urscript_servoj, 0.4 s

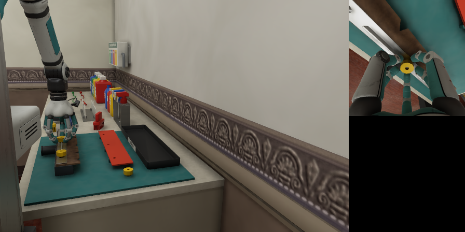R joints 7 37 110 0 33 168, 556 -58 74, 0 0 -100, -100 -10 0, 40, tips 0 -27 146, 27 -9 147, 17 23 147, -17 23 147, -27 -9 147. Torso joints 739. Camera -502 -309 411, 96 -17 -23, -17 -99 3
servoj([0.1179, 0.6487, 1.9142, -0.0013, 0.5792, 2.9275])
rq_move(191)
set_thumb([0.000, -0.027, 0.146])
set_index([0.027, -0.009, 0.147])
set_middle([0.017, 0.023, 0.147])
set_ring([-0.017, 0.023, 0.147])
set_little([-0.027, -0.009, 0.147])
set_torso([0.739])

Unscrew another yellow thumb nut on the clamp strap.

servoj([0.1173, 0.6559, 1.9150, -0.0029, 0.5707, 2.9272])
rq_move(233)
set_thumb([0.000, -0.019, 0.146])
set_index([0.019, -0.007, 0.147])
set_middle([0.011, 0.015, 0.147])
set_ring([-0.011, 0.015, 0.147])
set_little([-0.019, -0.006, 0.147])
